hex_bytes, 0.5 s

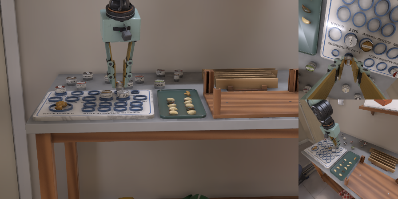R -106 411 1583, -6 95 30, -98 0 -19, 26. Camera 472, 0 29 96, 100 1 0

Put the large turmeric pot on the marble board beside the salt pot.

828805876800800800DE0
